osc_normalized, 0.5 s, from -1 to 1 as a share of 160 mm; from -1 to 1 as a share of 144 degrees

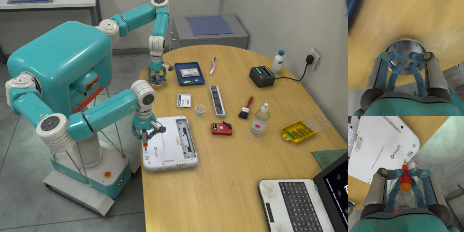R 532 -168 879, -2 0 -100, -87 -49 2, 17, tips 0 -16 121, 14 0 122, 0 14 122, -16 0 122. L 333 292 775, 0 0 -100, 58 -82 0, 22, tips 0 17 123, 18 0 123, 0 -18 123, -18 0 123. Base. Camera 921 -764 1674, -30 65 -69, 90 44 3

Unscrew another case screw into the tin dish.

[0.001, -0.002, 0.069, 0.000, 0.000, 0.000, 0.97, 0.000, -0.038, 0.038, 0.050, 0.006, 0.075, 0.006, 0.019, 0.032, -0.050, 0.012, 0.075, 0.000, 0.000, 0.000, 0.000, 0.000, 0.000, 0.65, 0.000, 0.000, 0.000, 0.000, 0.000, 0.000, 0.000, 0.000, 0.000, 0.000, 0.000, 0.000, 0.000, 0.000, 0.000]
